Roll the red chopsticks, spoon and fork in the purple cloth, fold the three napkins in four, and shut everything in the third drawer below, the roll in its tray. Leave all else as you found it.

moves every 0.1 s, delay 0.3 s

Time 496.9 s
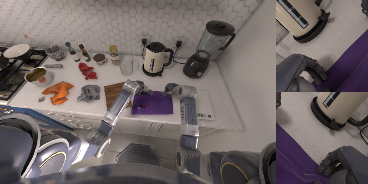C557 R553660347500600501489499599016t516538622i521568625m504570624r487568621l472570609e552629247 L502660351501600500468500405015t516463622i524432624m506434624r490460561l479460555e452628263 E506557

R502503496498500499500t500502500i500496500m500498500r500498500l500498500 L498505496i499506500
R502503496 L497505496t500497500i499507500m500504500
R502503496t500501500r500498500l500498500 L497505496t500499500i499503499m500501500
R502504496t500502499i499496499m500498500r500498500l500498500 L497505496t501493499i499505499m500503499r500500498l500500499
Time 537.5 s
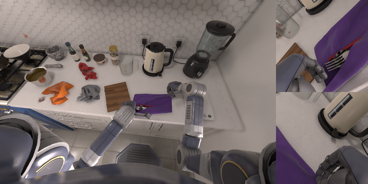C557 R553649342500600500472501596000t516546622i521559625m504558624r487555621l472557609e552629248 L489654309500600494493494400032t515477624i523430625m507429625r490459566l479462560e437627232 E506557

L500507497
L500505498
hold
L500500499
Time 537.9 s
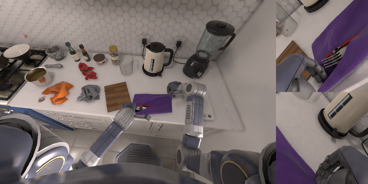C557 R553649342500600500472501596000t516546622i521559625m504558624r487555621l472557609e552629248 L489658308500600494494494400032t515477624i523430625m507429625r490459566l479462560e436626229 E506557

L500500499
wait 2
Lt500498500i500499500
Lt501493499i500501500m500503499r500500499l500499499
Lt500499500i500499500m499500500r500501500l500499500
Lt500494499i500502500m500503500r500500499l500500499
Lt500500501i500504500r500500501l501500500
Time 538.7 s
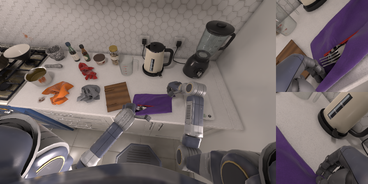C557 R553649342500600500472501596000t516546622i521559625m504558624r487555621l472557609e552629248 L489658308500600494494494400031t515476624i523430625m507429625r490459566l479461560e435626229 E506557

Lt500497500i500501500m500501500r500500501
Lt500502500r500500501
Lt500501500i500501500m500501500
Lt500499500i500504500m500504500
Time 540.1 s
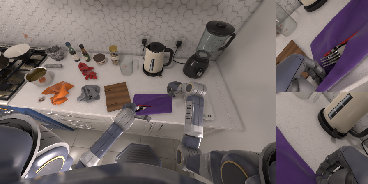C557 R553649342500600500472501596000t516546622i521559625m504558624r487555621l472557609e552629248 L489659309500600495494495400020t515470624i523434625m506437625r490460566l479461559e435626229 E506557

Lt500498501i500504500m500502501r500500501l499500500
Lt500497500i499502500m500501500r499500500
Lt500503501m500499501r500500501l500500501
Lt500500501i500502500m500502500
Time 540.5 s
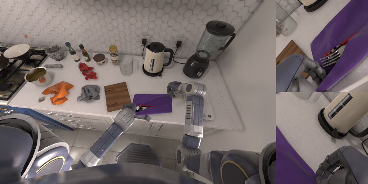C557 R553649342500600500472501596000t516546622i521559625m504558624r487555621l472557609e552629248 L489659309500600495494495400012t515465623i524438625m506439624r490460565l479461559e435626229 E506557

Lt500498500i500501500m500501500l501500500
Lt500499500
Lt500499500i500502500m500501500
Lt500499500i500501500
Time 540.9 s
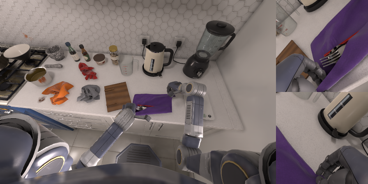C557 R553649342500600500472501596000t516546622i521559625m504558624r487555621l472557609e552629248 L489659309500600495494495400011t515466625i523440625m506440625r490460566l478461560e435626229 E506557

Lt500497500
Lt500499500
Lt500496499i500502500m500502500
Lt501490497i500505499m500505498r500500498l500500498
Lt501485494i499508497m500508496r500500497
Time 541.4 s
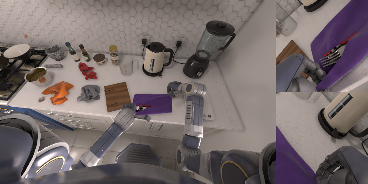C557 R553649342500600500472501596000t516546622i521559625m504558624r487555621l472557609e552629248 L489659309500600495494495400007t515463624i523441625m506441625r490460566l479461559e435626229 E506557

Lt501487495r500500497l501500497
L500499500500499500500t501489496i499506498m499505498r500500497
Lt501489496r500500497l501499497
Lr500500497
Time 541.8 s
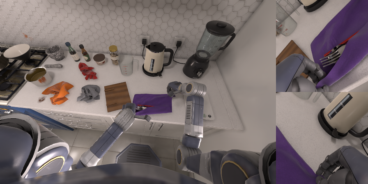C557 R553649342500600500472501596000t516546622i521559625m504558624r487555621l472557609e552629248 L489659309500600495494495400000t516457622i523445624m506445624r490460564l479461558e435626229 E506557

Lm500506498r500500497l500500498
Li499506498r500500497l500500498
Ll500500498
Lt501489495r500499498l500499498
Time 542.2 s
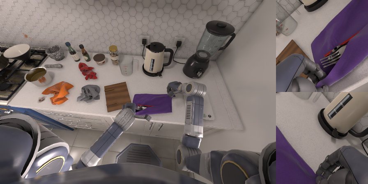C557 R553649342500600500472501596000t516546622i521559625m504558624r487555621l472557609e552629248 L489658309500600495494495400000t515456622i523445624m505445624r490460560l479460554e435626229 E506557

Lt501488495m500506497
Ll500499499
Lr499499499l500499499
hold
Lr500499499
Lr500498499
hold
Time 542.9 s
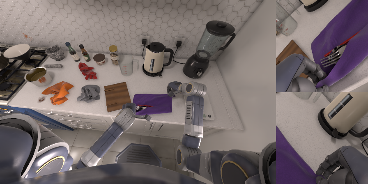C557 R553649342500600500472501596000t516546622i521559625m504558624r487555621l472557609e552629248 L489658309500600495494495400000t515456623i524446624m506446624r490458556l478458551e435626229 E506557

hold
L499499500
L499498500
L500495502499500500500
L500492503
L500491504498501500500
L500490504498501500500
L500490505498501500500
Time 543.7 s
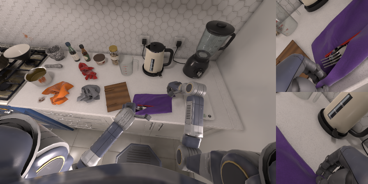C557 R553649342500600500472501596000t516546622i521559625m504558624r487555621l472557609e552629248 L489657309500600495494495400000t515456623i524446624m506446624r490457556l478458551e436627230 E506557

L500491506497501500500
L501492506497501500500
L501492507497502501500
L500492508497502501500
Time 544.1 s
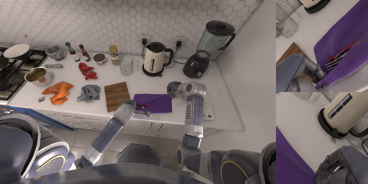C557 R553649342500600500472501596000t516546622i521559625m504558624r487555621l472557609e552629248 L489653312500600492493492401000t515456623i524446624m506446624r490457556l478458551e439628234 E506557

L500492508496502500500
L500493508496502500500
L500494508497502501500
L501496509497502501500
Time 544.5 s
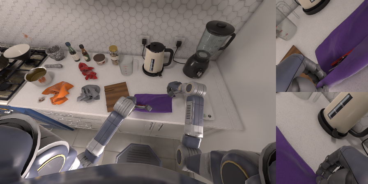C557 R553649342500600500472501596000t516546622i521559625m504558624r487555621l472557609e552629248 L490650315499599487491487401000t515456623i524446624m506446624r490457556l478458551e442629241 E506557

L501498510496502500500
L501499510496502500500
L501499510497502500500
L501499510497502501500
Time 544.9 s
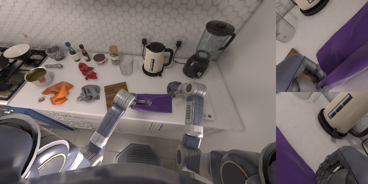C557 R553649341500600500472501596000t516546622i521559625m504558624r487555621l472557609e552629248 L490648319497598482488481402000t515456623i524446624m506446624r490457556l478458551e446629248 E506557

L501499510496502500500
L500499508497501500500
L500499504
L500500501
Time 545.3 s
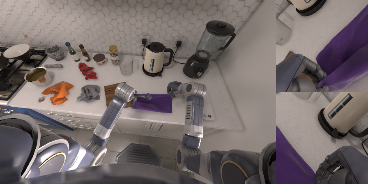C557 R553649341500600500472501596000t516546622i521559625m504558624r487555621l472557609e552629248 L491648323496597476485476404000t515456623i524446624m506446624r490457556l478458551e449629255 E506557

L500500500500500500500
hold
hold
hold
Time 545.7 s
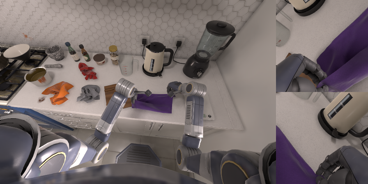C557 R553649341500600500472501596000t516546622i521559625m504558624r487555621l472557609e552629248 L491647326496596473484473405000t515456622i524446624m506446624r490457556l478458551e450629258 E506557

L500500500499501500500
L500500502
L500501504498501501500
L500502505497501501500
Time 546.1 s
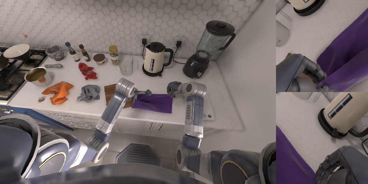C557 R553649341500600500472501596000t516546622i521559625m504558624r487555621l472557609e552629248 L491648326496596473484472405000t515456622i524446624m506446624r490457556l478458551e450629259 E506557

L500503507496501501500
L500503508496501501500
L501503508496501500500
L501504507496501500500
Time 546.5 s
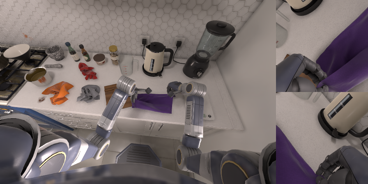C557 R553649341500600500472501596000t516546622i521559625m504558624r487555621l472557609e552629248 L491649328494595468483468407000t515456622i524446624m506446624r490457556l478458551e452628263 E506557

L500504506496501501500
L500505506496501501500
L500506506496500501500
L500506505496500501500
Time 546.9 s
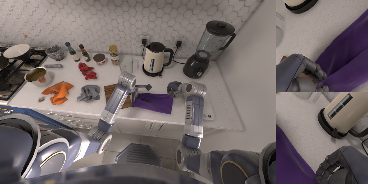C557 R553649341500600500472501596000t516546622i521559625m504558624r487555621l472557609e552629248 L491650332492592462482462410000t515456622i524446624m506446624r490457556l478458551e453626268 E506557

L500506505496500501500
L500506504497500500500
L500504503498500500500
L500502501
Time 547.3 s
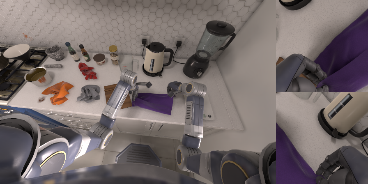C557 R553649341500600500472501596000t516546622i521559625m504558624r487555621l472557609e552629248 L491653334490589456482455412000t515456622i524446624m506446624r490457556l478458551e455625272 E506557

L500501500499500500500
hold
hold
hold
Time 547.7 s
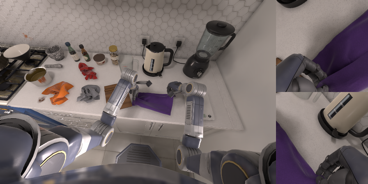C557 R553649341500600500472501596000t516546622i521559625m504558624r487555621l472557609e552629248 L492655335491588454482453414000t515456622i524446624m506446624r490457556l478458551e455624273 E506557

Lt501493497i499504498m500504498r500501502l500501501
L499499500t500502500i499499500m500499500r500501504l501502505
Lt500509502i500495501m500496501r500503507
L500499501t499511502i500494501m500494501r500502507l500501504
L500499501t499510502i500494501m500494501r500501505
L500498501i500496500m500496500r500500502l500500502
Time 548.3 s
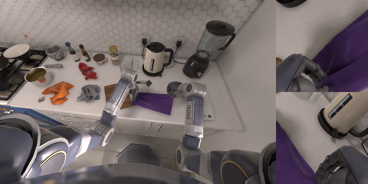C557 R553649341500600500472501596000t516546622i521559625m504558624r487555621l472557609e552629248 L492655335491588454482453414000t516457622i524446624m506445624r490458558l478460553e455624273 E506557

Lt500504500i500496500m500496500r500500502
L500499500l500500502
L500499501t500504500i500496500m500496500
L500498501
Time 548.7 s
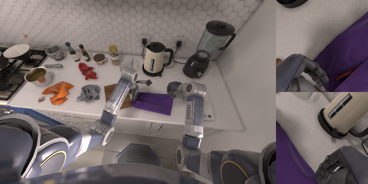C557 R553649341500600500472501596000t516546622i521559625m504558624r487555621l472557609e552629248 L492654336491588454482453414014t514468625i523439625m506439625r490460565l478461557e456624274 E506557

L499498502501500500500t500504500i500496500m500496500l501500501
L499497502t501503500i500497500
L499496503503501500500t501505500i500496500m500496500
L499495504505501499500
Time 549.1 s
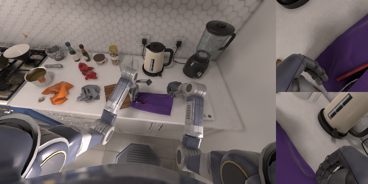C557 R553649341500600500472501596000t516546622i521559625m504558624r487555621l472557609e552629248 L492654337491588454482453414022t514472625i524434625m506434625r490460566l478461559e456624275 E506557

L499494505505501499500t500505500i500495500m500495500
L499494506505501499500i500497500m500497500
L499494507506502499500t500504500i500496500m500496500
L500493506506502498500t500503500i500497500m500497500
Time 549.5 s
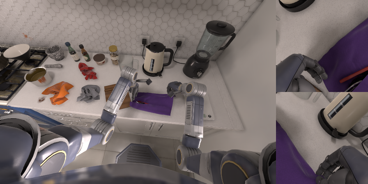C557 R553649341500600500472501596000t516546622i521559625m504558624r487555621l472557609e552629247 L492653339490590458481457412031t515476625i524430625m506430625r490460566l479461559e455624275 E506557

L501492504506502498500t500504500i500496500m500496500
L501491502506502499500
L502491502506503499500t500503500i500497500m500497500
L502490502506504498500t500503500i500497500m500497500
